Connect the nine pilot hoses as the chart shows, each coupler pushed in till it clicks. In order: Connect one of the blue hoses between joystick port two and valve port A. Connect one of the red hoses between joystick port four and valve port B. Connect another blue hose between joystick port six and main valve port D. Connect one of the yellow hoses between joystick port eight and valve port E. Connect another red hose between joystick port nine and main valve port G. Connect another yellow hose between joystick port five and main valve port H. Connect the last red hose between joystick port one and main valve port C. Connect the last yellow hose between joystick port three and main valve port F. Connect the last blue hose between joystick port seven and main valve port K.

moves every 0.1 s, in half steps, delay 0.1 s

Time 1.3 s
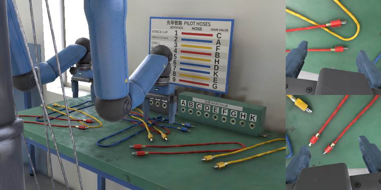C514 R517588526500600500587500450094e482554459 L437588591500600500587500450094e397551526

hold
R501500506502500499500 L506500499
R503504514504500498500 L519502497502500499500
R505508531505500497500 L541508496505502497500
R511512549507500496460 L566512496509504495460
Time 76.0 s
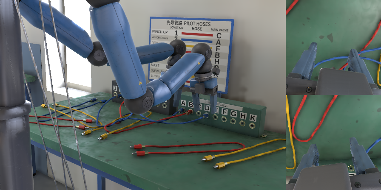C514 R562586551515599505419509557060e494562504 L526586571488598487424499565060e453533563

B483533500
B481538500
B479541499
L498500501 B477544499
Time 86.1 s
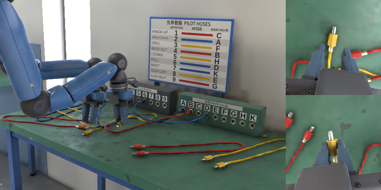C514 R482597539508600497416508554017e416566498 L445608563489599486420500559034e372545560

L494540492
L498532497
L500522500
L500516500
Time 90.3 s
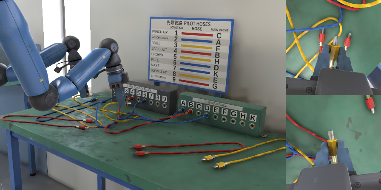C514 R482583560525597500498501400017e419563508 L438584590526597497488500401017e354557566

R499496506499486498500 L498494507500484500500
hold
hold
hold
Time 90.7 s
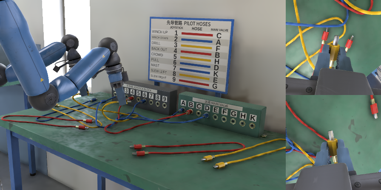C514 R482583561526597501504500400017e419563508 L438583591526597499495500400017e354557566

hold
B500499500
B503495500
B508487500
B514478500
R507504500500498503500 L507502500501498502500 B519470499
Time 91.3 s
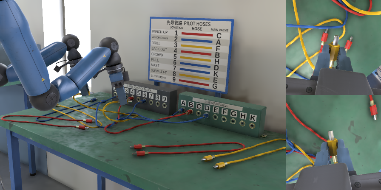C514 R485582560526596501504500400017e425563507 L441582590526596499495500400017e360557565

B523463499
B527457500
R503500498 B530452500
B532449500
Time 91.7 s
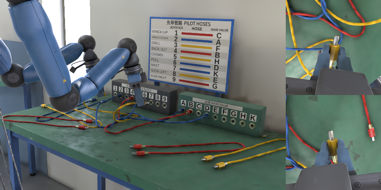C514 R507583558525597501505500400017e447563505 L463583588526597499496500400017e382557563

B533447500
B533447500
B532449499
B530452499
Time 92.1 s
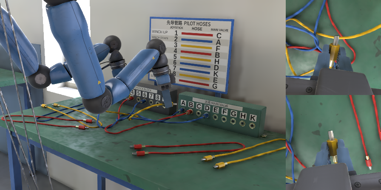C514 R535583555525597501505500400017e475563502 L491583585526597499496500400017e409557560

B527456500
B524462500
B520468500
B515476500
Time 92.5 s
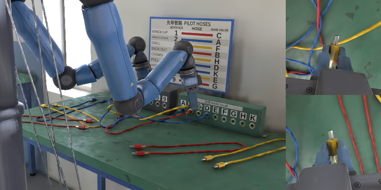C514 R557583552525597501505500400017e495563500 L513583583525597499495500400017e430557558

B510484500
hold
hold
hold
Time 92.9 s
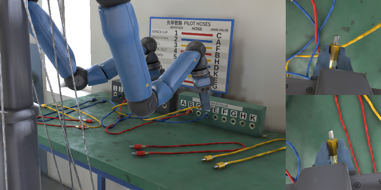C514 R564583552524597501505500400017e500563500 L520583582525597499495500400017e435557558

hold
hold
hold
hold
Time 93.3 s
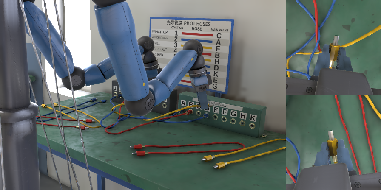C514 R563582552525597501505500400017e500563500 L518583582526597499496500400017e434557558

hold
hold
hold
hold
